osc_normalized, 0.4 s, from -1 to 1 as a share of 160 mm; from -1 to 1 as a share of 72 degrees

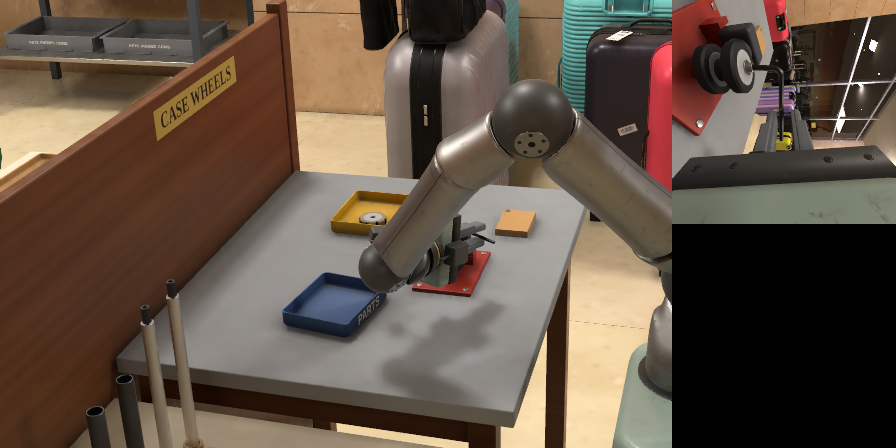R 395 -127 104, -41 -90 -14, -6 -13 99, 16. Base. Camera 29 1478 885, 32 -85 -42, -94 -33 -6

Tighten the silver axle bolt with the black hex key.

[-0.010, -0.024, -0.001, 0.231, -0.106, -0.001, 0.70, 0.000, 0.000, 0.000]
